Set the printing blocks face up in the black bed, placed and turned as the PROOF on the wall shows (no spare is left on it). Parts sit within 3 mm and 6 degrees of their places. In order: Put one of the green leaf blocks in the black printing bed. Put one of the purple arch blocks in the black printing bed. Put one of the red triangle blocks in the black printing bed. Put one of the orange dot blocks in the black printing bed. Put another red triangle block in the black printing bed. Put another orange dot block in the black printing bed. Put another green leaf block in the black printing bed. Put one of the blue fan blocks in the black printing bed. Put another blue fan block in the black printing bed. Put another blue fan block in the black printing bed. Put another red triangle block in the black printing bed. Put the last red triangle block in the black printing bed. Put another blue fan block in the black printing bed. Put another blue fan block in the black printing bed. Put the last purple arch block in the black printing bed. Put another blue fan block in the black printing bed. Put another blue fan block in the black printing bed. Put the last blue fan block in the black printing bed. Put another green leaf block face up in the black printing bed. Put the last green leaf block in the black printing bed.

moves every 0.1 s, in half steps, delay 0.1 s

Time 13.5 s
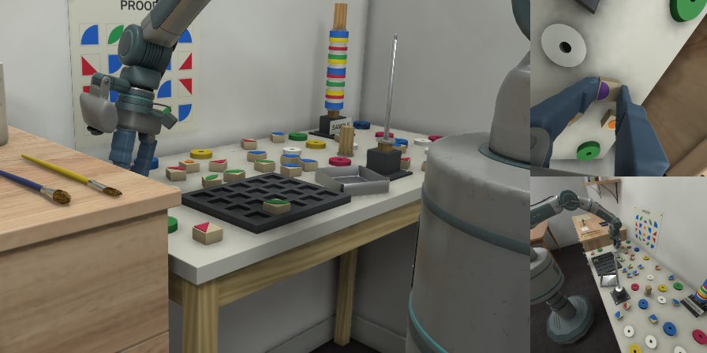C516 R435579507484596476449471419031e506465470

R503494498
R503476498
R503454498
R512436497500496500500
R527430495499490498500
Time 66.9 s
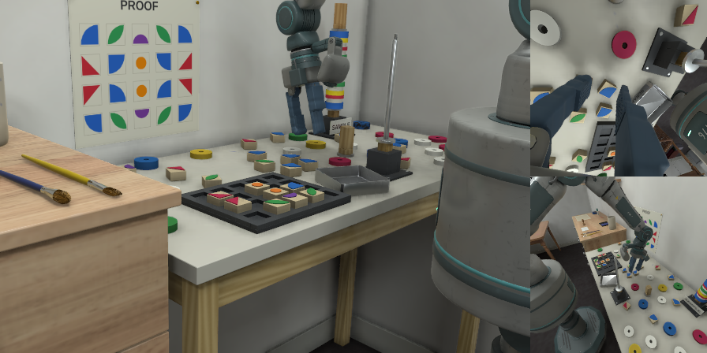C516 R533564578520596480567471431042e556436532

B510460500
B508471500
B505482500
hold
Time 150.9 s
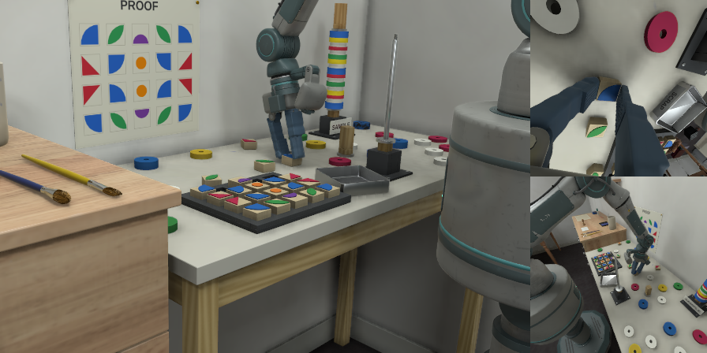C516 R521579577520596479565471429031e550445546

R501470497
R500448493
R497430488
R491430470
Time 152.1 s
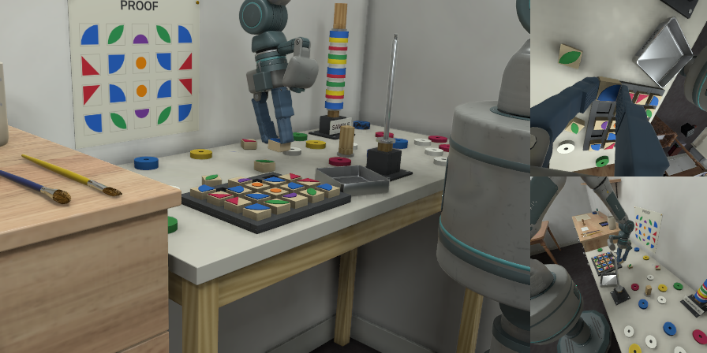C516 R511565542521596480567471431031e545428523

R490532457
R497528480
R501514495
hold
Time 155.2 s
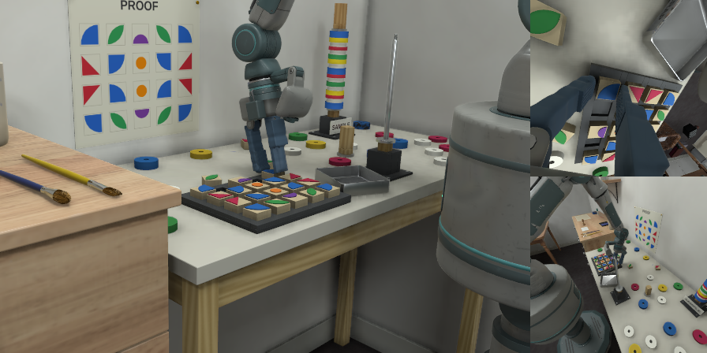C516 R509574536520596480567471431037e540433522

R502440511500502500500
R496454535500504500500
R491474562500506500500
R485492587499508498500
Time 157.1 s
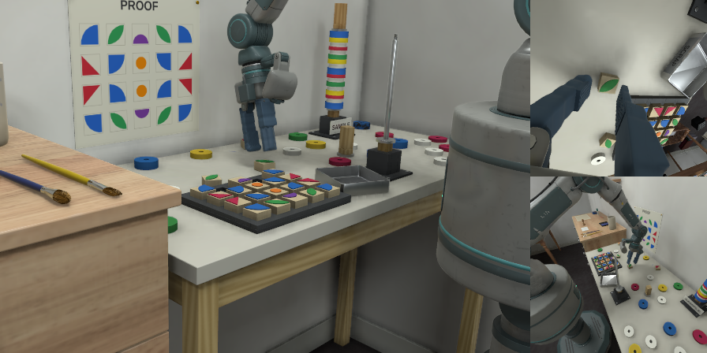C516 R504572564518596477559471425042e543442536

R508532490
R506526491500498500500
R505518492
R504508495
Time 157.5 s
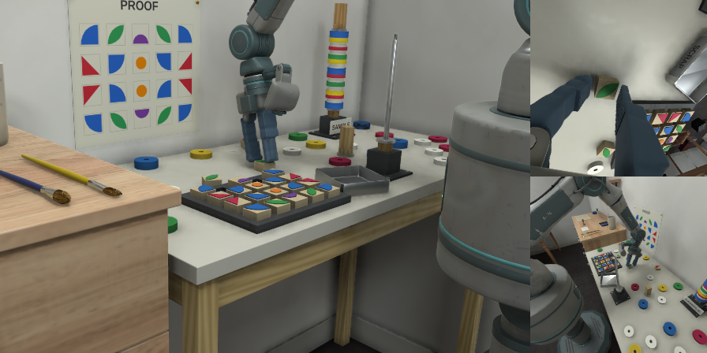C516 R505579562518596477560471426042e541446537

hold
R502498499
hold
R502498499500500500460
R502498499500500500460
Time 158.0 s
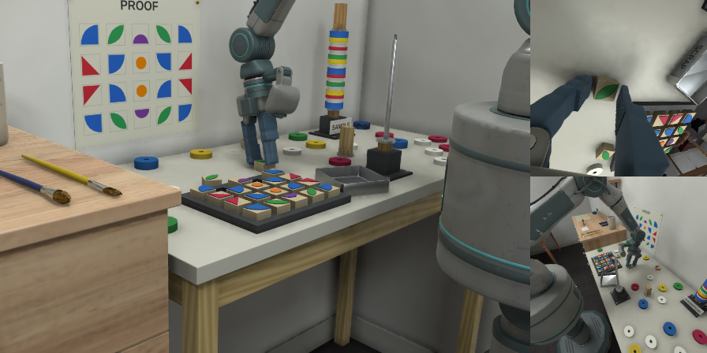C516 R505579562518596477560471426042e541446537

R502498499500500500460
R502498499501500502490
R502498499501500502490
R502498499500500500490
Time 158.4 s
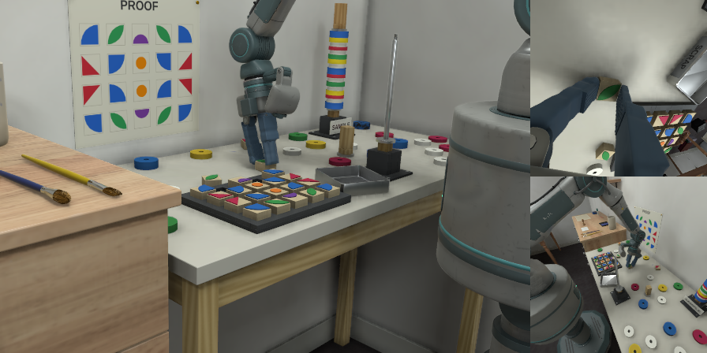C516 R505579562518596477560471426031e541446537

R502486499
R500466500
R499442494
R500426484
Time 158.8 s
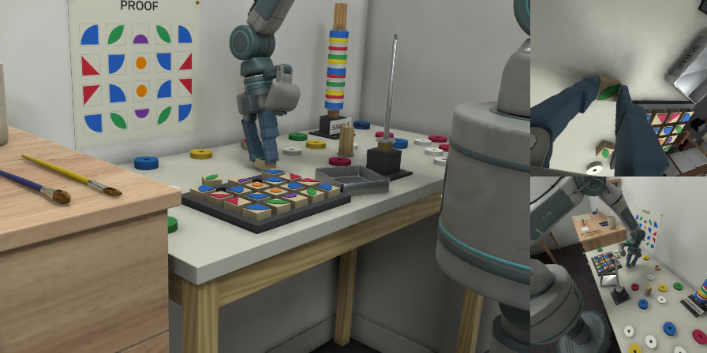C516 R505575562518596478560471426031e543442536

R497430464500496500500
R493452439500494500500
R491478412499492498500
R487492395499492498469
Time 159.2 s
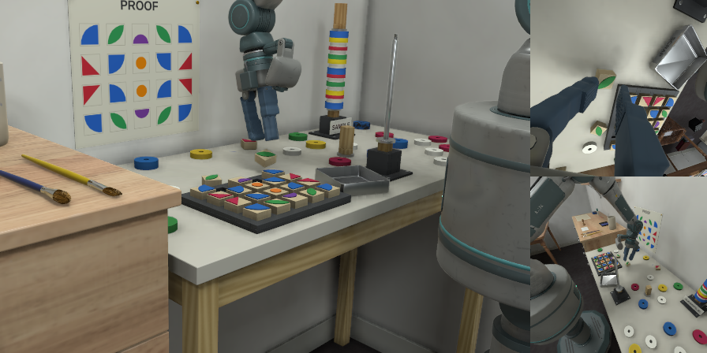C516 R504564553518596478562472427023e544432527

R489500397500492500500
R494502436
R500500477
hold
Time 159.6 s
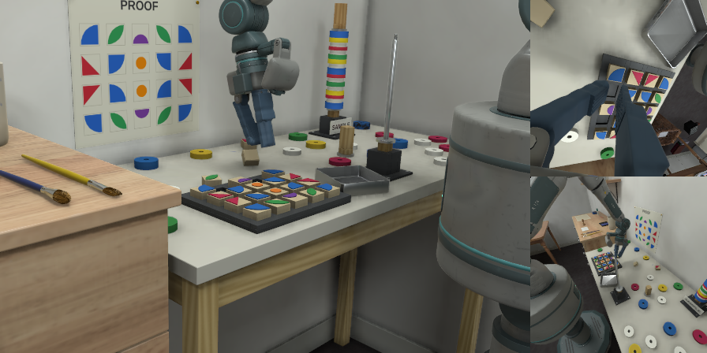C516 R502564536520596480566472430007e541429519

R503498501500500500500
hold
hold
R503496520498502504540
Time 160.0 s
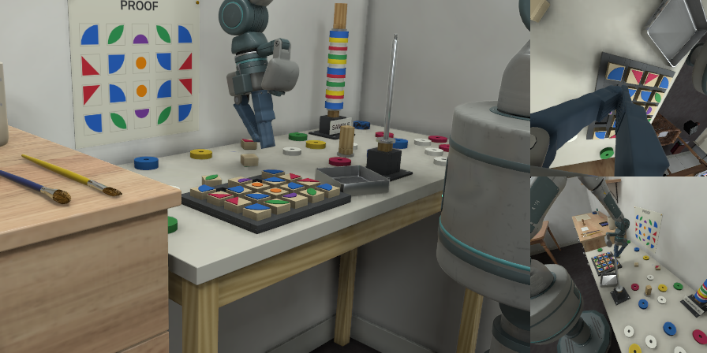C516 R502564536520596480565472430000e541429519

R504496537496506509540
R502496550494512518540
R502498550494518525540
R502498553492522529531
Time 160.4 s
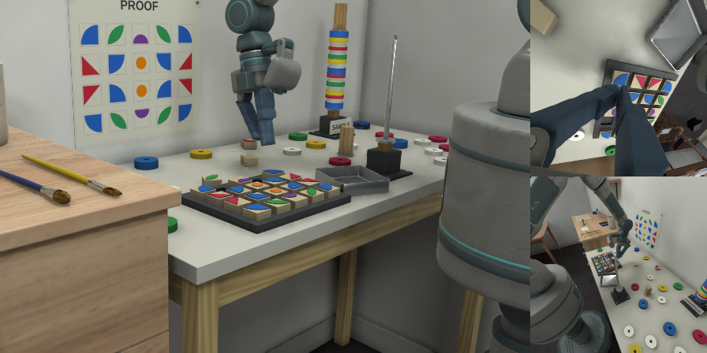C516 R502564542513596477564474428011e544429524

R502500553493522530500
R499500552495524531500
R500502549495524531500
R500502549495524531500
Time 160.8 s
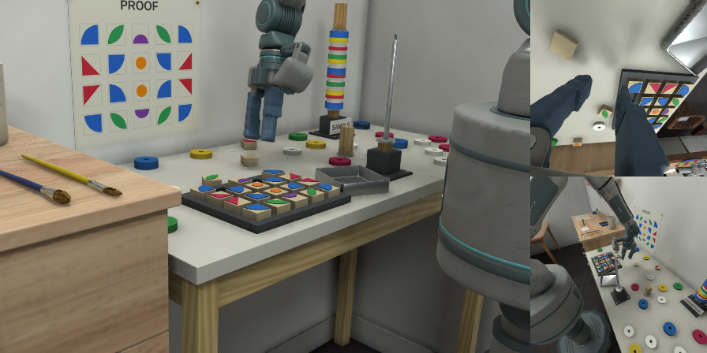C516 R502565553489595472557483420042e552428533

R501504551498524532500
R499504552498526532500
R500506549500526531500
R499512548500526531500
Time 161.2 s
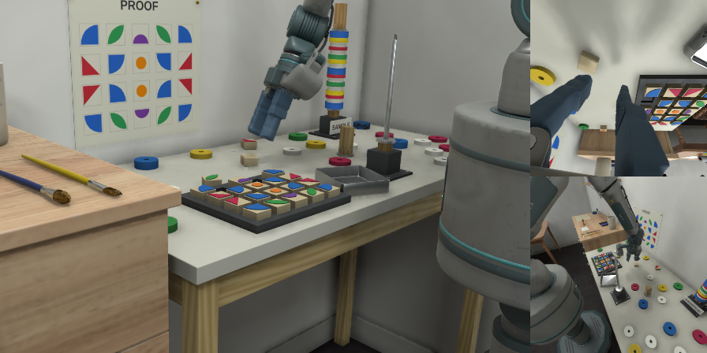C516 R502566565461588474543493410042e561430543

R500518542501526528500
R500528531501520521500
R500530519501514513500
R499522505
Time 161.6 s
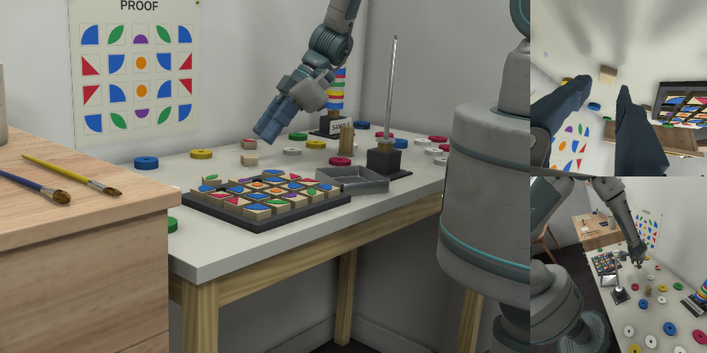C516 R501571574443580482529499404042e563436550

R500506500502502503500
hold
hold
R493508493500504500500
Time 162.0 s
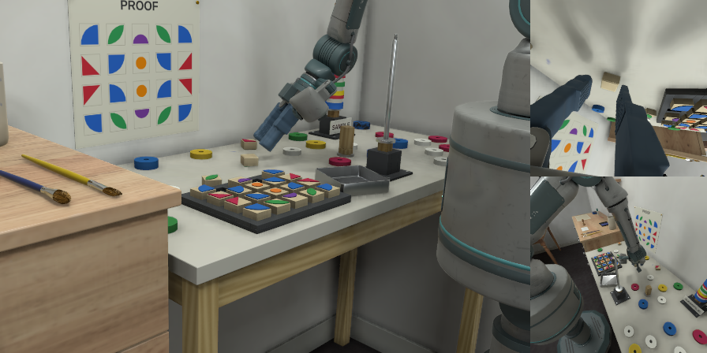C516 R501573574441579484527500404042e563437550

R485518491500508500500
R480524491
R482522494
R485520495
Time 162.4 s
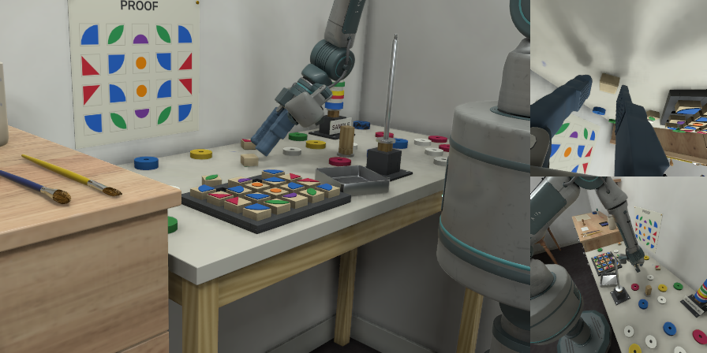C516 R498577573440579486524500403042e560440551

R487516494
R491510494
R495504496
hold
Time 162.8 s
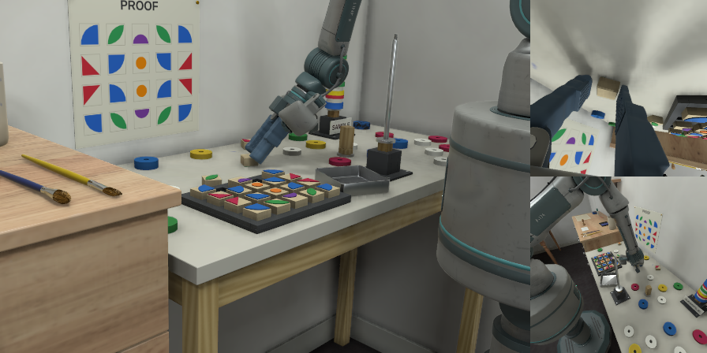C516 R496580573440579486524500403042e558443551

hold
R501498497500500500460
R501498497500500500460
R501498497500500500460
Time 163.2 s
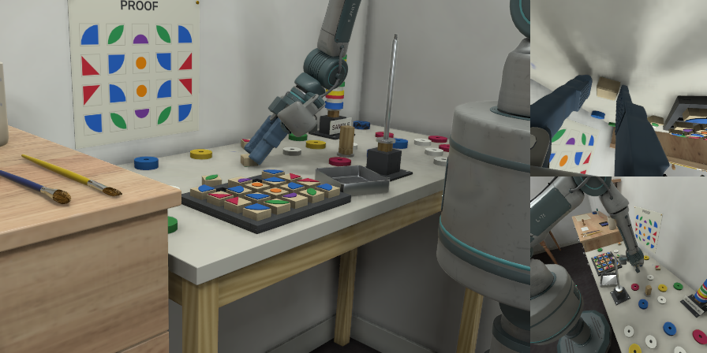C516 R496580573440579486524500403033e557443551

hold
hold
hold
R502476499
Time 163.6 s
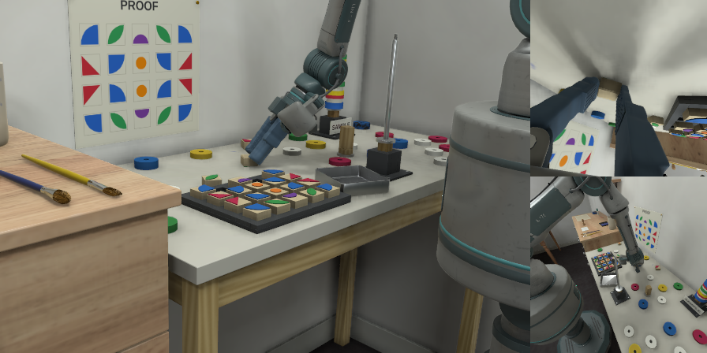C516 R496580573440579486524500403031e557443551

R502458499
R502446499501500497500
R501452497502498492500
R500464496504494484500
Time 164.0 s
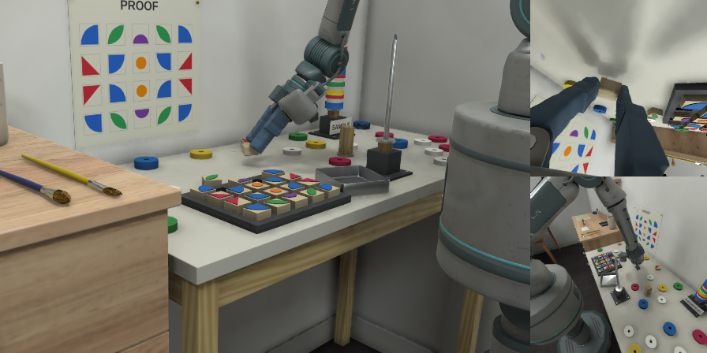C516 R496571573442580486524500403031e560436547

R500476496508490474500
R498484497509488469500
R498490497511488468500
R495496496512488467500
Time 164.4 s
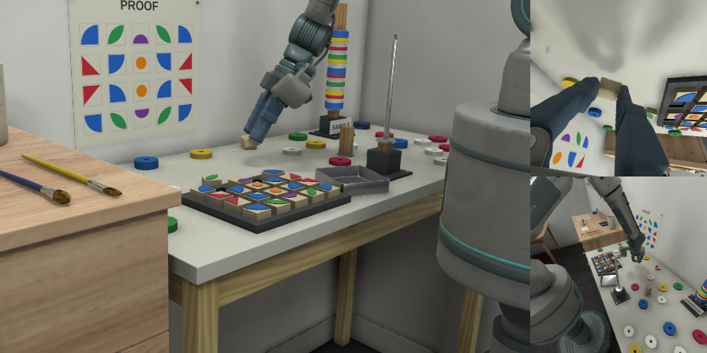C516 R496568572458590486530500405031e558432542

R494498494514488466500
R495498496514488466500
R498500497515488467500
R498500497515488467500
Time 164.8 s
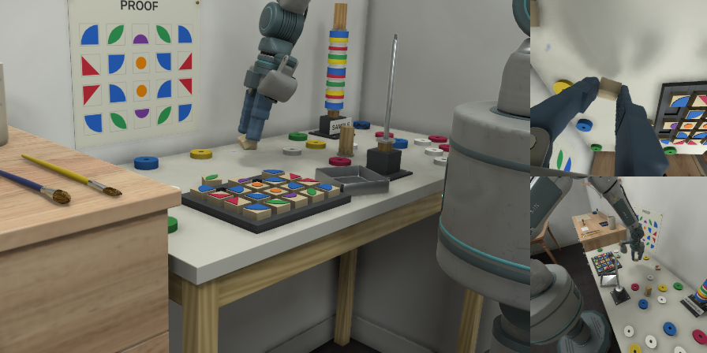C516 R494568572481598492538500408031e552432536

R498498497517486466500
R498498497517486466500
R499500498518488468500
R500504500518488468500
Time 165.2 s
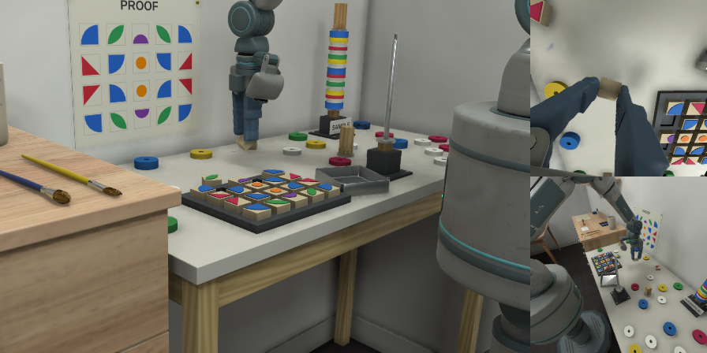C516 R493568571507600504548500412031e542436529

R503506501521488469500
R504506502521486469500
R507506503520486471500
R507508503520488471500
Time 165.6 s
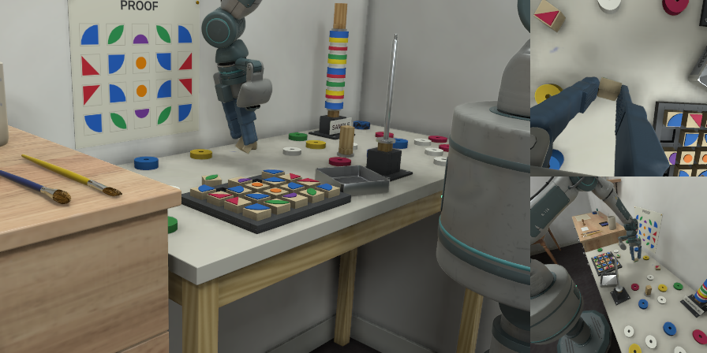C516 R494570572525595517555501416031e536441526

R507508503522488470500
R505506504522488470500
R504506502521486473500
R507506503522486475500
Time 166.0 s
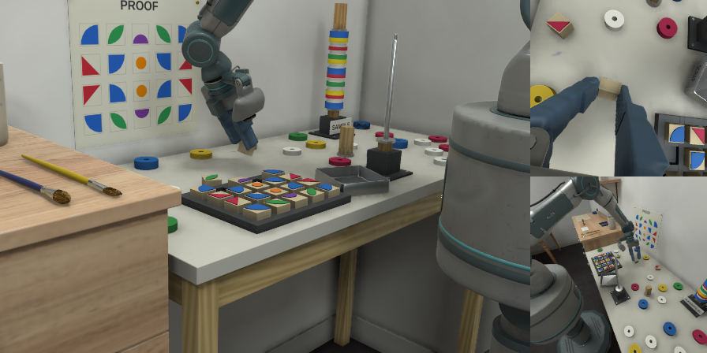C516 R494572573542585533562501421031e529450521

R507506503524488474500
R505508504523488476500
R502510503521488478500
R504514502517490482500
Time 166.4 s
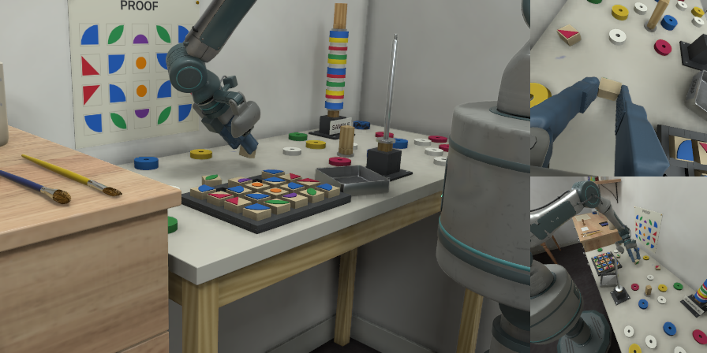C516 R495574574552568551569501428031e521461515

R504516502513494487500
R504514502507496493500
R504514500
R503510501
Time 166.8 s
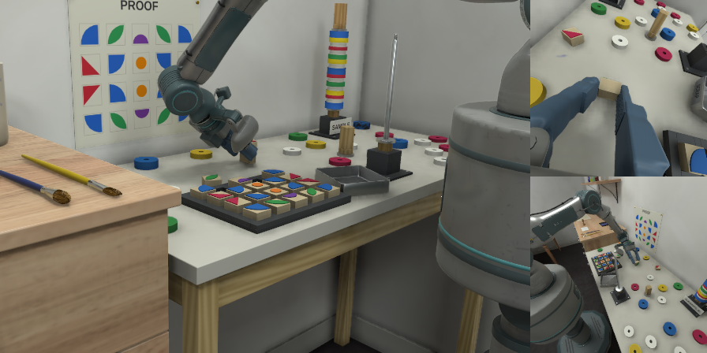C516 R495577574555561557572501430031e519467514

R503508501
hold
hold
R503502501500500500510
R503502501500500500505
